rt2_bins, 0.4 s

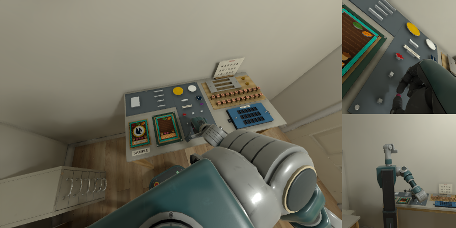R 276 -274 27, 4 -1 -100, 97 -26 5, 1, tips 18 34 107, 19 55 108, 6 44 67, -10 41 60, -22 40 54. Base. Head -28 60. Camera 108 -35 667, 44 -23 -87, -46 -89 0

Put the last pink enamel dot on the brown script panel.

0 154 191 127 129 131 128 255 128 128 128 128 128 128 128 128 128 128 128 128 128 128 128 128 128 128 128 128
